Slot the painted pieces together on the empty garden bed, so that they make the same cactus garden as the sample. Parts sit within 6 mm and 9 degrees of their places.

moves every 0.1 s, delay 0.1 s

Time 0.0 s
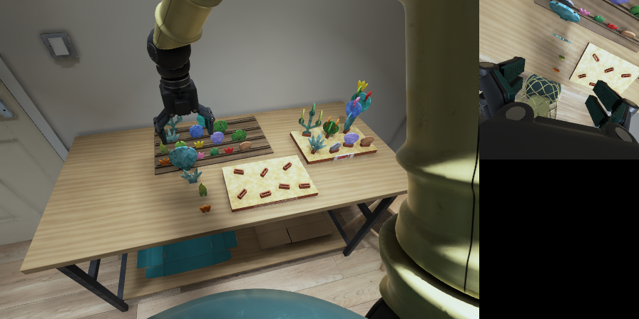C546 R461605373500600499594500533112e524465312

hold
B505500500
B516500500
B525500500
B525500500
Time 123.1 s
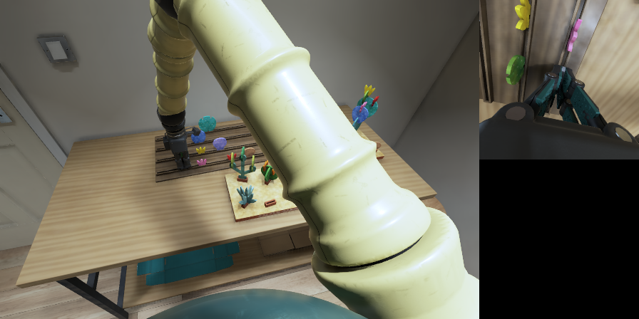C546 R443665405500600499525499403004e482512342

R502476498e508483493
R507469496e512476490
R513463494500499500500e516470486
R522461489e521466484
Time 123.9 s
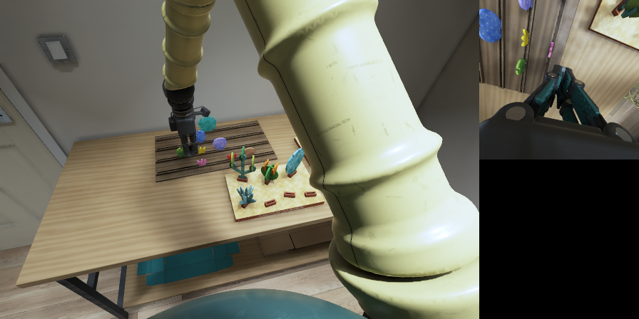C546 R458638397499600500526501403004e499486329

R543474479
R543475479500499500500
R542476479500499500500
R542477479499498499500
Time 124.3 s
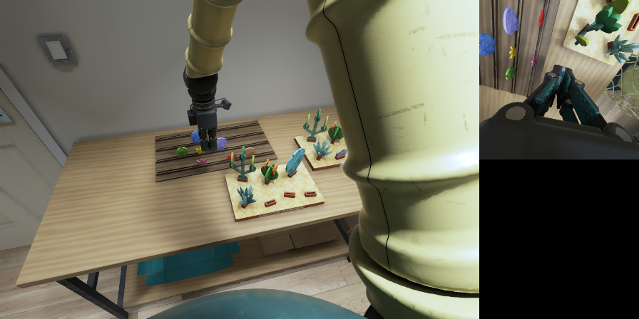C546 R479625387499600501528501404004e513473320

R542477480e534477479
R543476480499499499500
R544476479
R544478478500499499500
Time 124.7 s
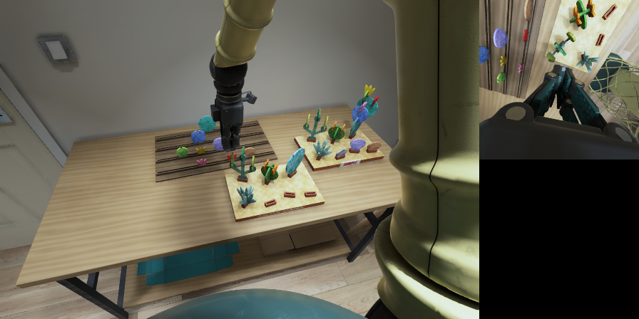C546 R497615378499600500530500405004e528463309

R544481478500498499500
R544491479
R543504480499499499500e529494491
R537522483499499499500e520502507
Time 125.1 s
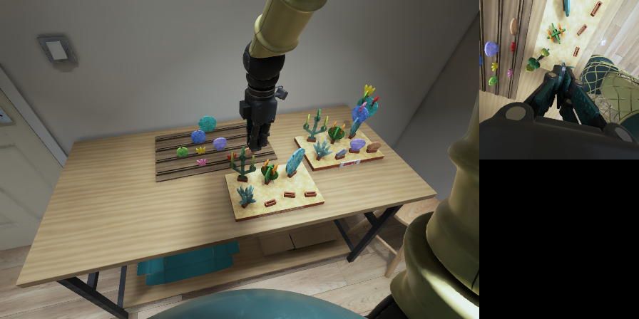C545 R514610370499600501532501405004e543458300

R530536487
R521545490500499499500
R514549493
R509550495500499500500
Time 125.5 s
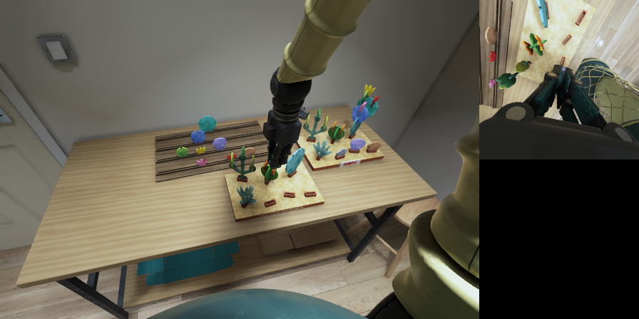C546 R526626364499600500534500406004e543464313

R506549496500499500500
R504544498501499500500
R502537499501499500500
R501528499
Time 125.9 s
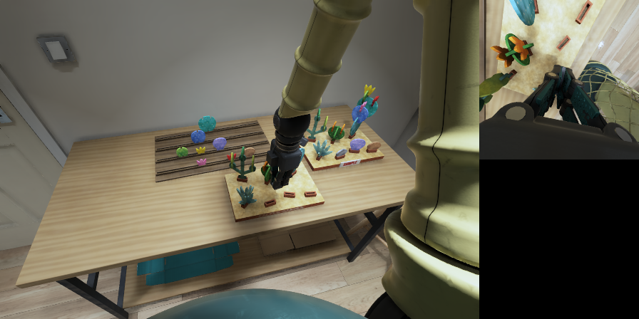C546 R528647363499600500535500406004e539476330

R500520499
R500512499
R500506499
R500502500
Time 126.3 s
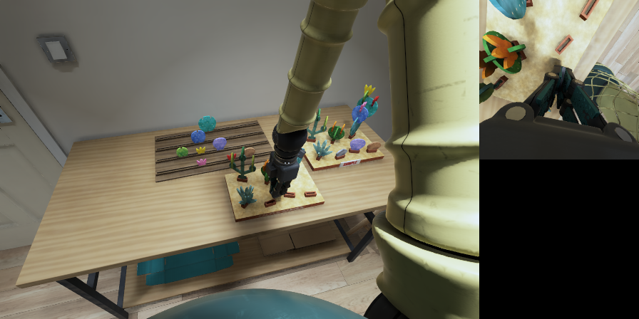C546 R529655362499600500535500406004e537480336

hold
hold
hold
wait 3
R493500497
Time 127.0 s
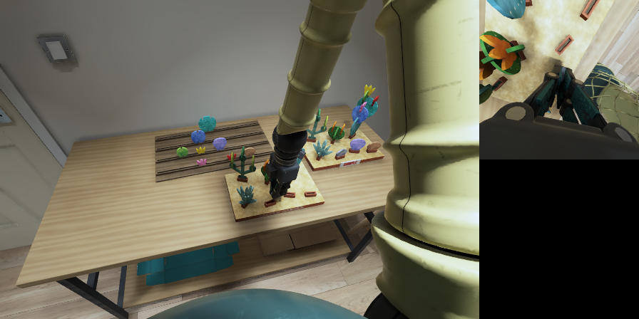C546 R529655363499600500535500406004e537480336

R486501494
R486505494
R490509496500499500500
R495510498
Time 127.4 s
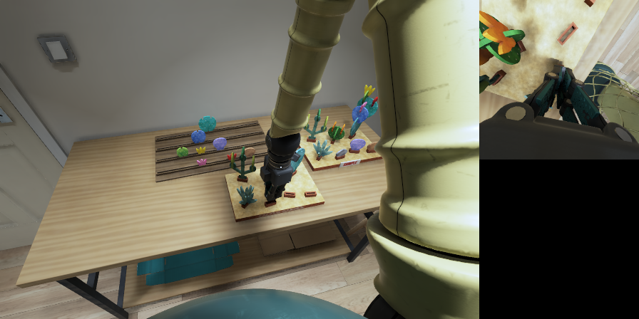C545 R524658361500600500536500407004e531482337

R498508499
R499504499
hold
R500500500
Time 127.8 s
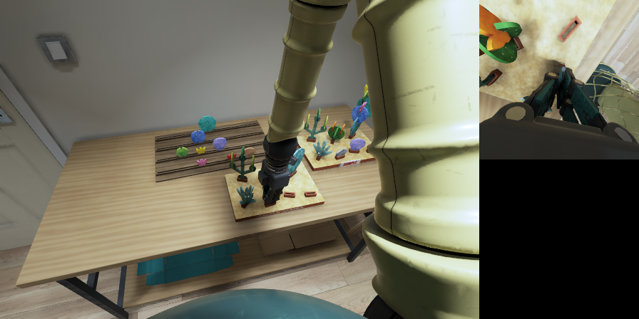C546 R523660360500600500536500407004e530484339

hold
R500501500
R500505500
R500509500
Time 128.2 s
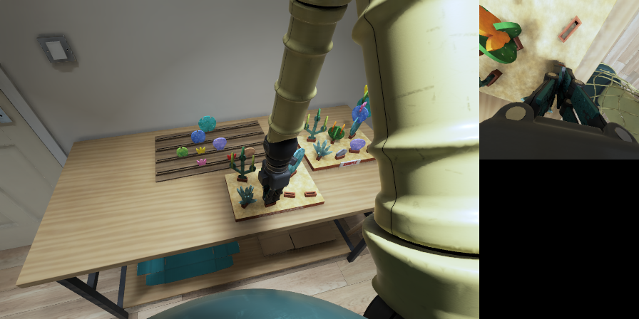C545 R523661360499600500536500407004e530485340

R500507500
hold
hold
hold
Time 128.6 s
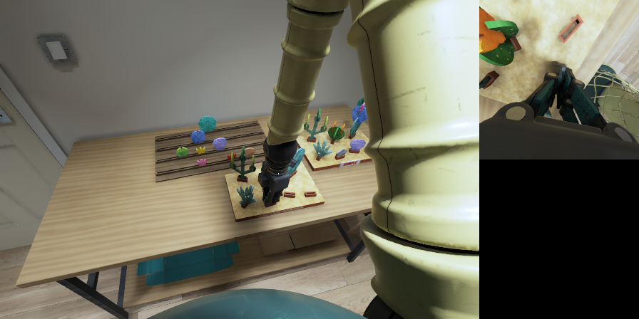C545 R523662361499600500536500407004e530486341

R500501499500500500512
hold
hold
hold
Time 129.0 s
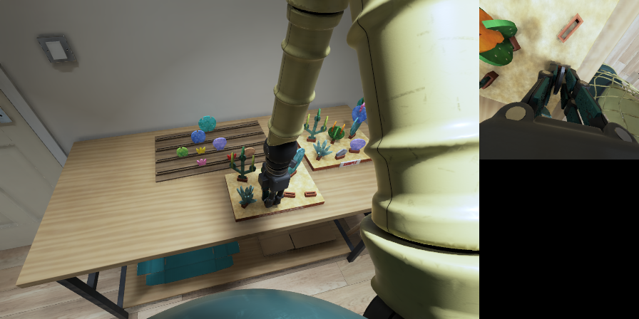C546 R523663360499600500536500407018e530486341

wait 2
R499496500
R499491500
R500482500
R500473500
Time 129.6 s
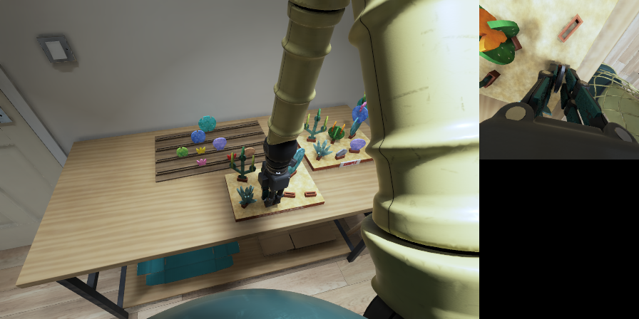C546 R523660360499600500536500407018e531483338

R499462500e515472469
R498454502499501500504
R498450504
R496450506500501500506
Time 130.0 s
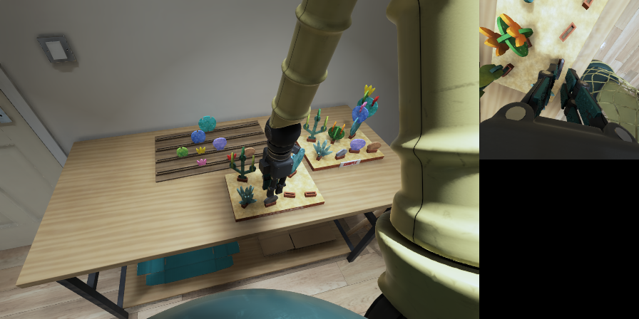C546 R523643361499600500535500406022e538469322

R493451511500502500500
R489453516500502500503e509481467
R485460523e504489479
R482470531499501499500e497497493
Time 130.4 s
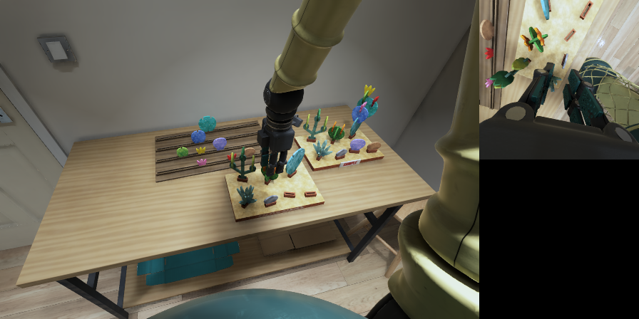C545 R519622367499600501533501406029e541461307

R477486538499502499500
R474499541
R473511542500501500500
R474518542500502501500
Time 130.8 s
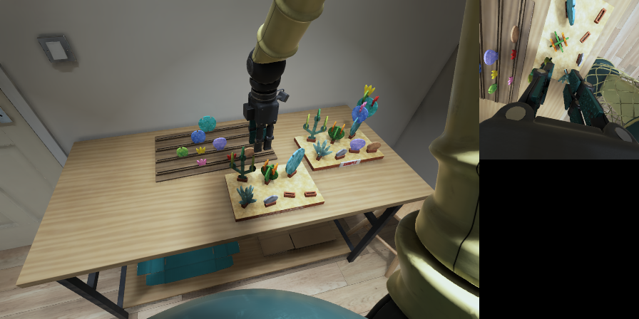C546 R510616383500600499531499405029e534466315

R474521542501502501500e482526537
R475521541501501500500e482527535
R475521539501501500500e481527532
R475521538501502500500e481528530
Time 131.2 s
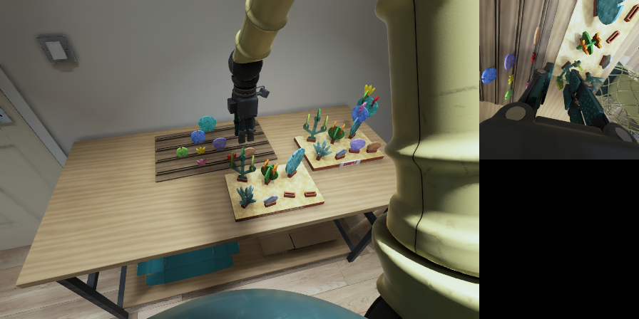C546 R497627403500600499529499404029e526477330

R475522540
R475524541501501501500
R476525539501501501500
R478525535501501500500
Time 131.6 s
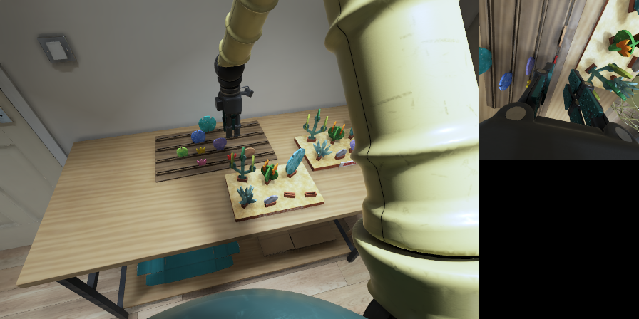C546 R487635418500600499527499404029e517492343

R481525530501501500500
R485524524
R491520516
R495515508
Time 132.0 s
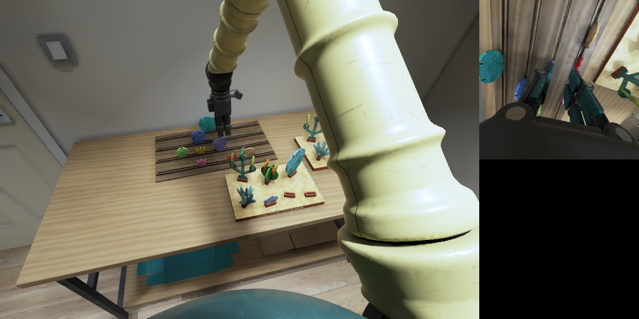C546 R480647431500600498526498403029e512504352

R497509503
R499506500501501500500
R500503500
hold
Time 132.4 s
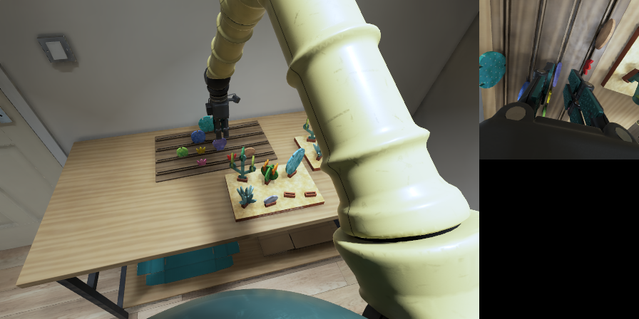C546 R479650432500600499525499403029e510507353

hold
R500499500
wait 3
R496505499
R492512499
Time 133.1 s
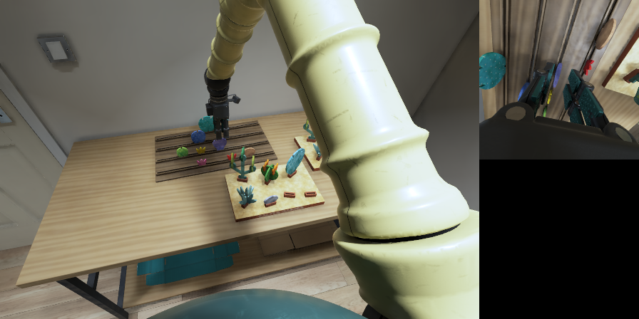C546 R479650432500600500525500403029e510507353

R493521499e497514508
R497527500
R500527500
R500522499
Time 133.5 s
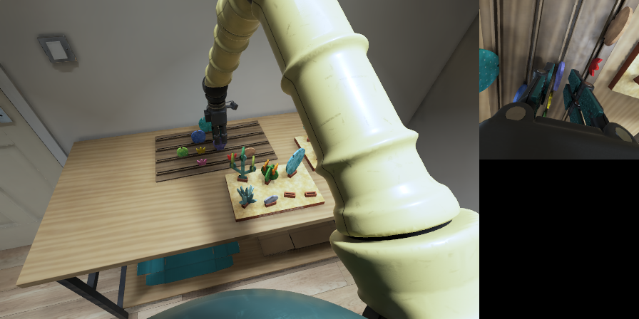C546 R477660432500600499525499403029e508514357

R499514499
R499509500
R500504500
hold
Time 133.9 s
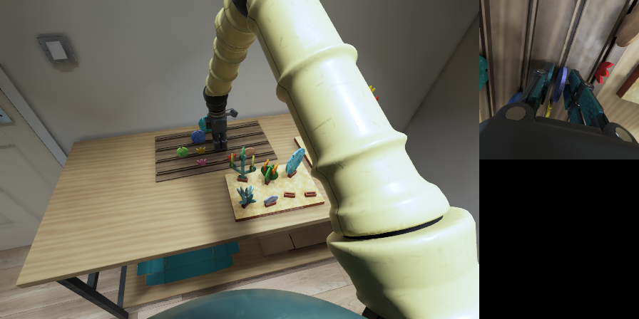C546 R477666432500600499525499403029e507518359

R500499499500500501471
hold
hold
hold
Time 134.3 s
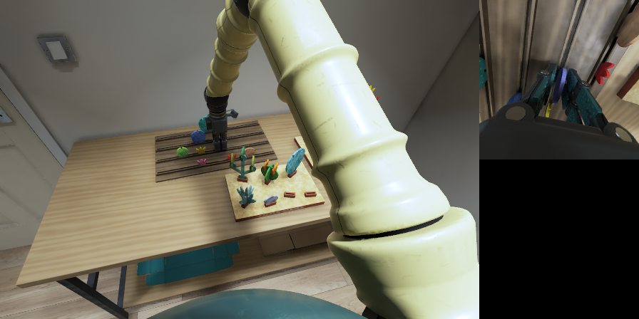C546 R477666432499600499525500403004e508517359

hold
hold
R500500500
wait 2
R500496500
R500492500
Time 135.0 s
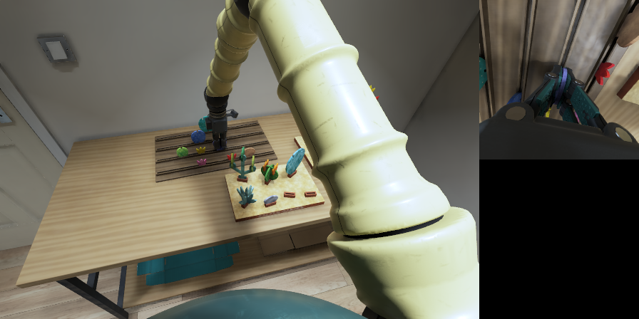C546 R477665432499600499525500403004e508517358

R501485498
R505480495
R514477488500501499500
R523474480500503500500
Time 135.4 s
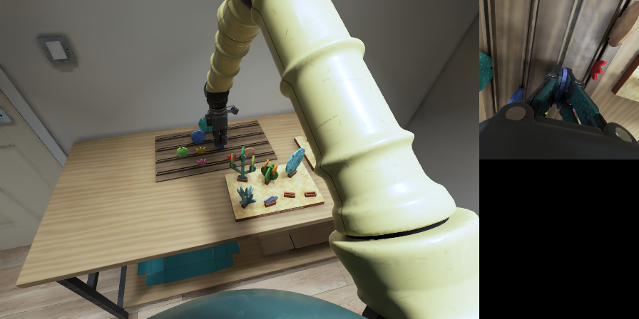C546 R480657429500600500524500403004e510510355

R530474472500504500500
R535476468500504500500e522465480
R538478466499505500500e524466479
R540479464499506500500e524467478
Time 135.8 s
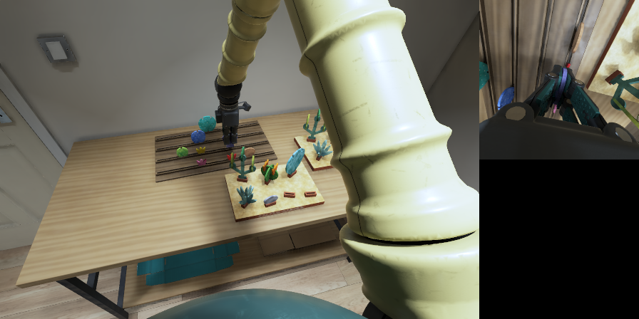C546 R492648418499600501519501402004e519494346

R538481466499506499500e522470478
R536483467499505499500
R535484468499505499500
R537483467499506500500
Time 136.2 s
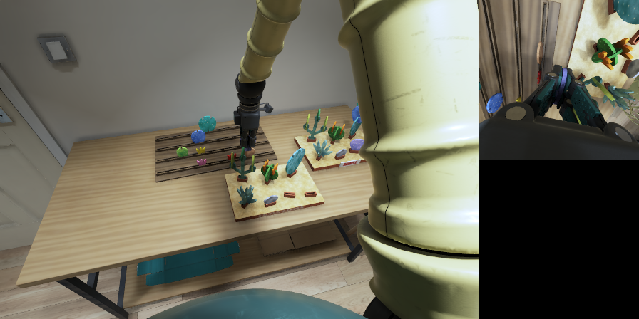C546 R509640403499600501511501401004e529481336

R538482466499506500500
R538482466499506500500
R539485466500506499500
R539490465500506499500e522482476
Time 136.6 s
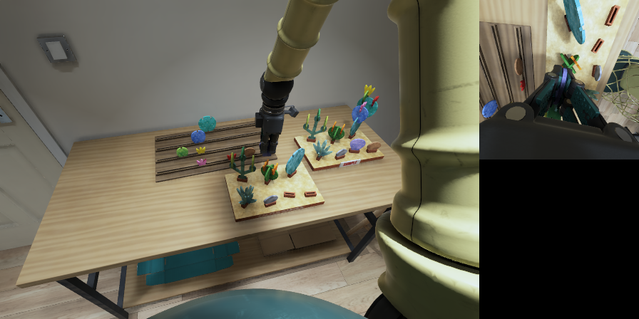C546 R525632388498600500502500400004e538471324

R538499466499505499500
R536509469499505500500
R529523474499505500500
R522534480499504499500
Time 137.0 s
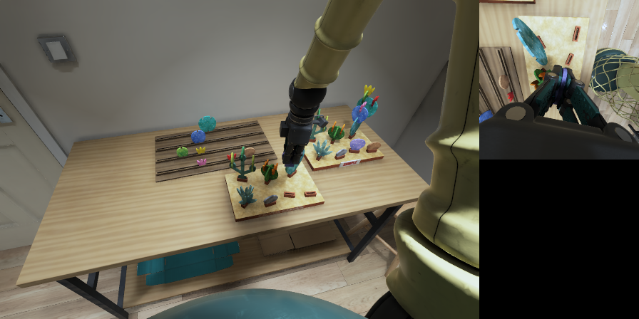C545 R542635373498600500493500400004e548469321

R514539487500503499500
R508537493500503499500
R503529496
R501521498500501500500
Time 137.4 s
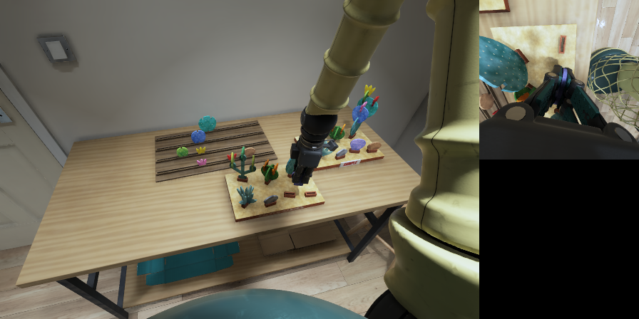C546 R547651368499600499489499401004e548478333

R500513499
R500506500
R500502500
hold
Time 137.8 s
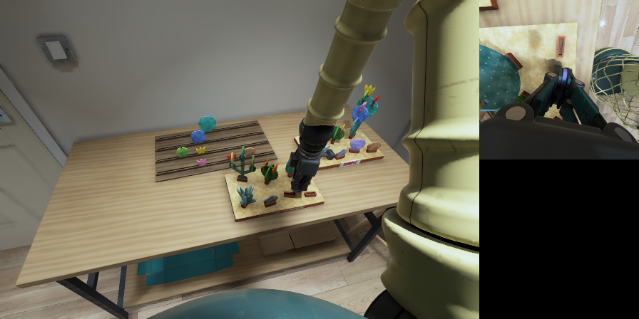C546 R547655368499600500488500401004e549481337

hold
hold
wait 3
R492500501
R485501502
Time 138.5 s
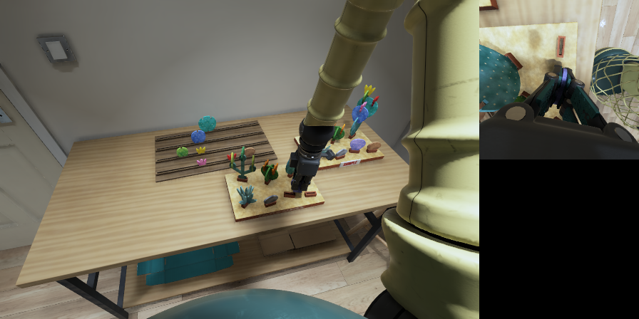C546 R545655369499600500488500401004e547481337

R485505501
R489509501
R495510501
R499508500
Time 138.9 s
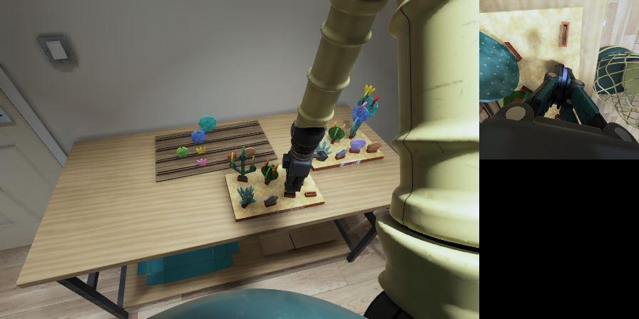C546 R541658369499600500488500401004e543484340

R500504500
hold
hold
hold
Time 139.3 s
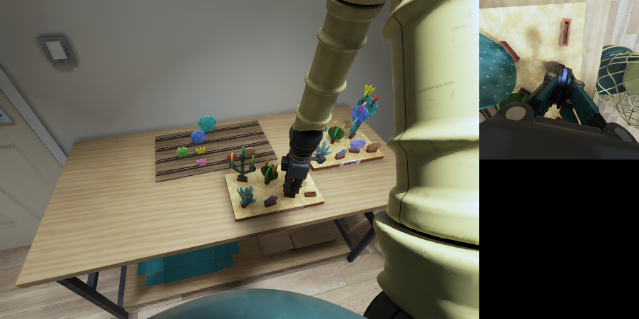C546 R541659369499600499488499401004e543485341

R499505500
R499510500
R499508500
hold
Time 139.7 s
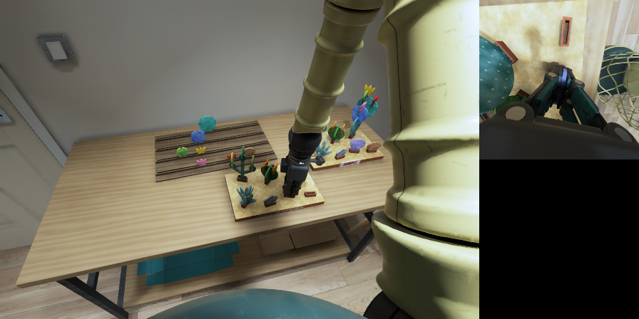C546 R541662369499600499488499401004e543486343

hold
R500501500500500500512
hold
hold
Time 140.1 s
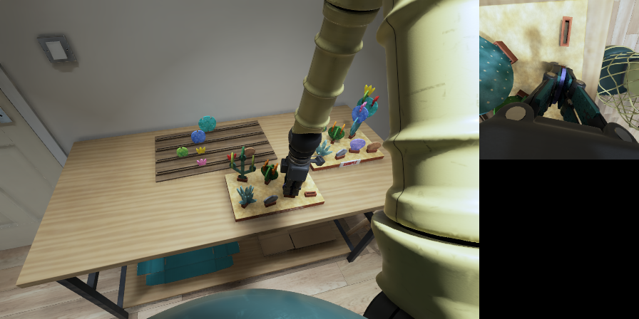C546 R541662369499600500488500401018e543487343

hold
hold
R499499499
hold
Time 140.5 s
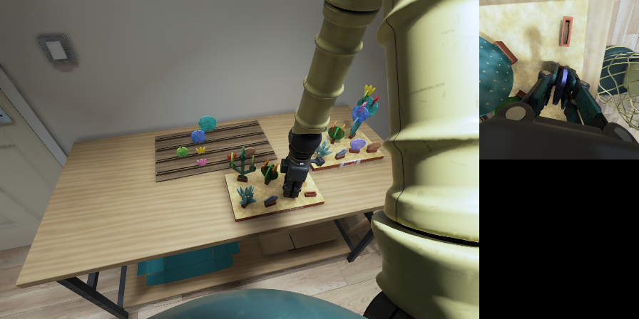C546 R541662369499600500488500401018e543487343

hold
hold
hold
R500496500
R500490500
